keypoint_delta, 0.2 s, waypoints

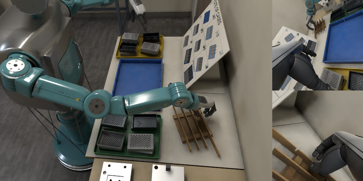R 213 784 512, 8 100 2, 98 -8 19, 16, tips 15 31 124, 21 62 125, 4 63 125. L -36 636 969, 0 100 0, -56 0 83, 72, tips 15 12 123, 16 -105 124, 6 -44 74. Base. Camera 826, -6 76 64, 100 8 0

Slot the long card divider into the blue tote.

R500511500495500498504499500t500500500i500500499m500500500 L500500500503500496498500504t500500500i500500500m500500500 B500500500
